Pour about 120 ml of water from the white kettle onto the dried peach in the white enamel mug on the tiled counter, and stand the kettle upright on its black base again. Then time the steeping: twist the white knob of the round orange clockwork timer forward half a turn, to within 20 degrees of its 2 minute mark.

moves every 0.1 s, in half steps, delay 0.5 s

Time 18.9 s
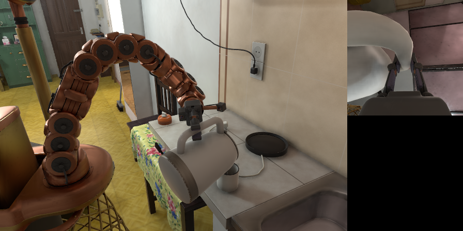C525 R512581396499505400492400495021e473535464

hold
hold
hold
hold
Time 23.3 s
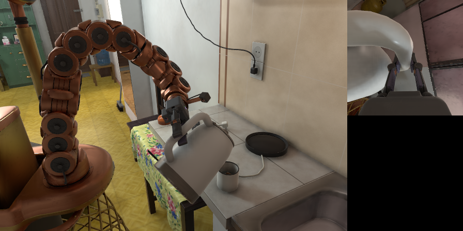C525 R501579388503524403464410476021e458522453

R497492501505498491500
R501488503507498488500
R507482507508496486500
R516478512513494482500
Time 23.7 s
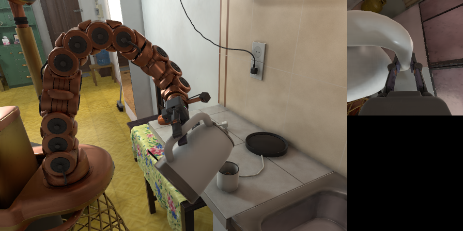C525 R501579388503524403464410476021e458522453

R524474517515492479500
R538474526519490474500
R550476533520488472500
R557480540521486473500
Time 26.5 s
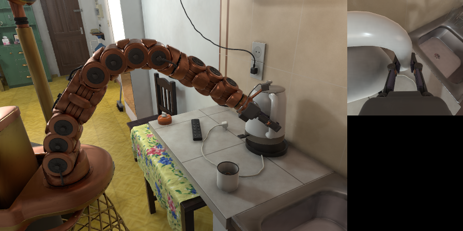C525 R588605442580557481484489402022e485537449

R499510502
hold
R496498500510500499500
hold
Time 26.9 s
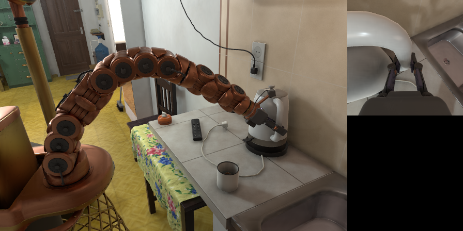C525 R595613447581557489492492401022e492544448

R498494499510500499500
hold
R497494501510500499500
R497498501
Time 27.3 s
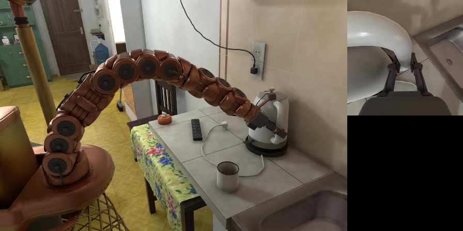C525 R596615447581557490493492401022e494547448

R497500501
R499504502510500499500
R499510502
R498516499508502498500
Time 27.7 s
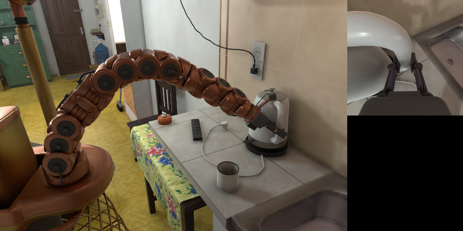C525 R596615447582557491493494400022e494547448

R497518501
R497512501506500499500
R497506498504498500500
R498502499
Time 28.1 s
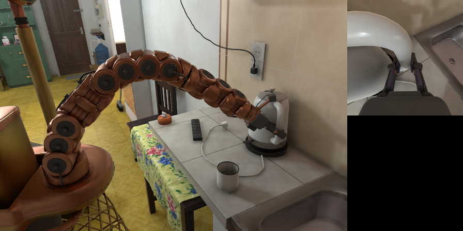C525 R596617447582557492493496400022e494547448

hold
hold
hold
R501502498496502500524
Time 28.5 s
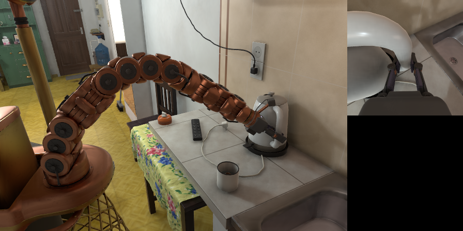C525 R596620448582557491493495400022e495550450

hold
R500502500500500500500
hold
hold
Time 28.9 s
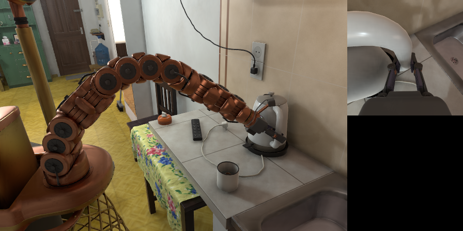C525 R596621447582557492493496400022e495550450

hold
hold
hold
hold
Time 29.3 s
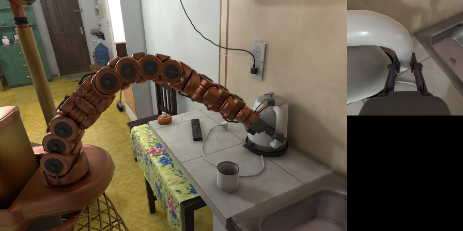C525 R596620447582556490492494401021e495551451

hold
R494496501
R486492500
R472482504
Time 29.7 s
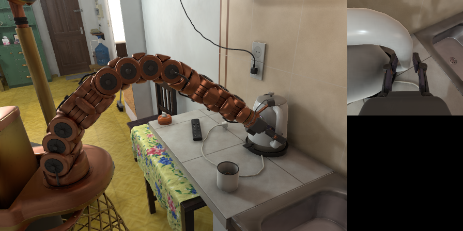C525 R596621447582556490492494400042e495551451

R459472505499498502500
R445466509494494501500
R433468513491490504500
R425470519479476508500
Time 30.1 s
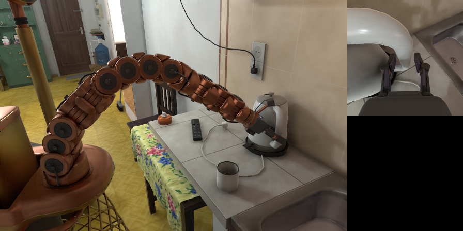C525 R595620448582556490492495400046e494550451

R416476526467464512500
R411486537454450514500e418482553
R413488550447440514500
R417496562441434515500
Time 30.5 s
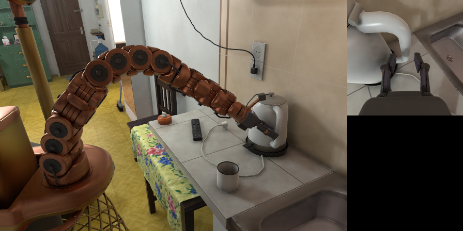C525 R586615449582556491495492400046e486545455

R425498576441432515500e436496550
R436500588442430514500e452484539
R447500594442428511494e466480533
R460502595443426509500e475486529
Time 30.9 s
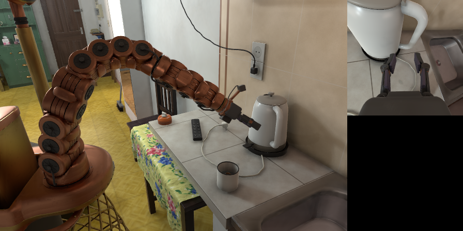C525 R569609455580560498523467409046e470540465

R469502592446426507487e486490522
R478500585447426505500e499492516
R481500580447424505497e508490510
R485500573449422503500
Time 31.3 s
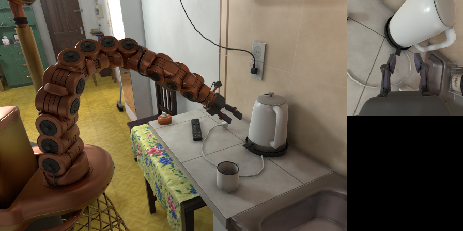C525 R555608471573568508562439450046e457539476

R484502568452422501500
R479504565455420500500e516486501
R474504561457420501500
R466506559457420501500
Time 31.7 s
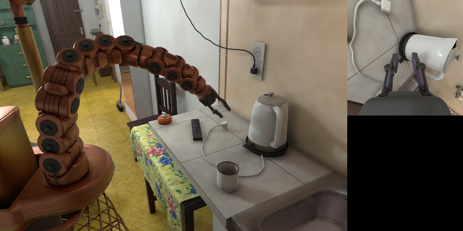C525 R548609489564575515574434513032e453537481

R458504561458418500500
R448506562461416499500
R442508560462416500500
R435506563465416500500
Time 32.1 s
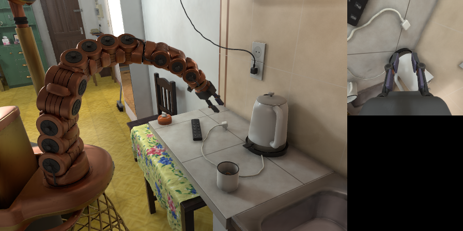C525 R544609504552583520546452575032e455536483

R433508562465414500500
R433510559468414499500
R430512556468414502500
R428510556471412501500
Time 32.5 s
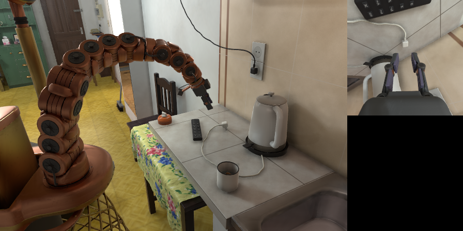C525 R535610514542588522501475597032e454535486

R427512554471412501500
R425514550473412502500
R423516549476412504500
R424516547478412505500
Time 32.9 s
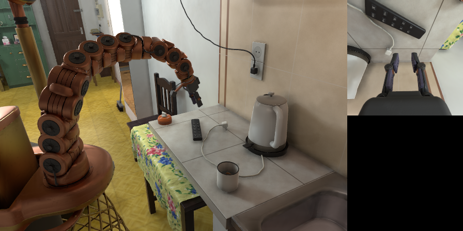C525 R522613526530593521445499583032e451536491

R424518543478410505500
R424518540479410508500e493492534
R424518535482412510500e495490535
R422524532481414512500e496498537
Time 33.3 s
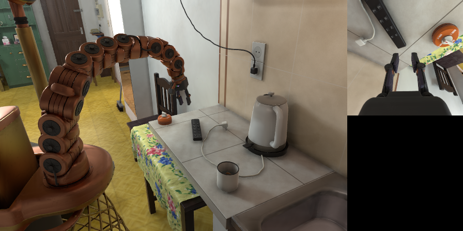C525 R507615537518597516407512534032e447537496

R434518527484428507500
R461508518491452504500
R474504512493470503500
R488504504498486503500
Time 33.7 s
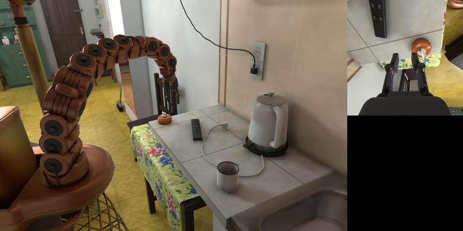C525 R492618545508599509404510475032e445539501

hold
hold
R500498500
hold
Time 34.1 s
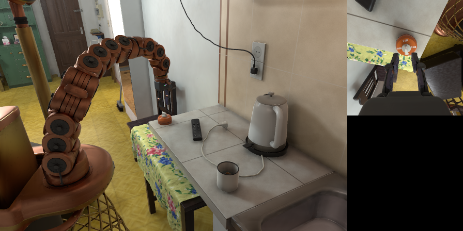C525 R481621550501600501425501434032e443539507

hold
R500508500
R502520501
R502536501500498500500
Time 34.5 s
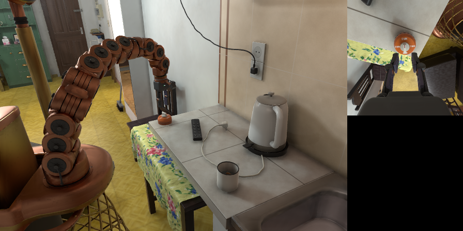C525 R479622550500600500428500431032e443540507

R501546498e498516515
R499548497e497516517
R501544498498500499468e500518514
R501528498e500516507
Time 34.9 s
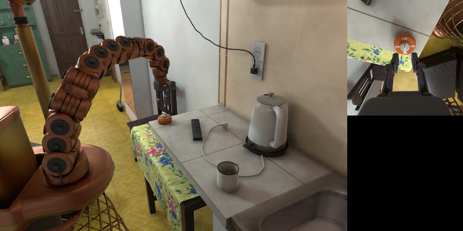C525 R479623550500600500428500431032e443540507

R500516500
R500506500
hold
hold
